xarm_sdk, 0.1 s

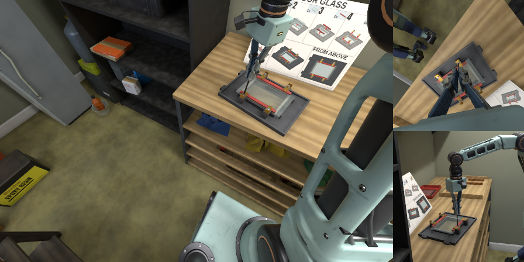R 471 240 1029, 0 0 -100, 56 83 -1, 4. Base. Head 30 58. Camera -21 170 1392, 46 27 -85, 51 -86 0
arm.set_servo_cartesian([471.2, 239.5, 1029.0, -179.7, 0.0, 146.2])
arm.set_gripper_position(24)
base.move(0.0, 0.0, 0.0)
head.move(30.4, 58.1)

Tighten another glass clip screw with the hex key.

arm.set_servo_cartesian([471.2, 239.5, 1028.0, -179.7, 0.0, 146.2])
arm.set_gripper_position(2)
base.move(0.0, -0.1, 0.0)
